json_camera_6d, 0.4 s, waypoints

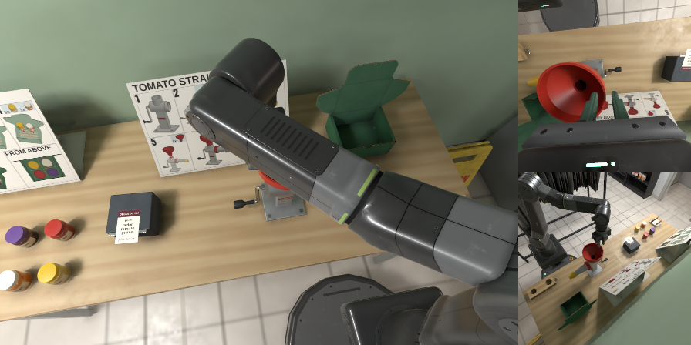R -5 -32 593, 4 43 90, -99 16 -4, 25. Base. Camera 844, -3 -42 -90
{"arm": {"position": [-0.005, -0.032, 0.593], "rotation": [0.164, 0.890, -0.426, -0.986, 0.164, -0.037], "gripper": 0.025}, "base": [0.000, 0.000, 0.000]}

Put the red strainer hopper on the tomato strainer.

{"arm": {"position": [-0.004, -0.034, 0.551], "rotation": [0.164, 0.890, -0.426, -0.986, 0.163, -0.037], "gripper": 0.090}, "base": [0.000, 0.000, 0.000]}
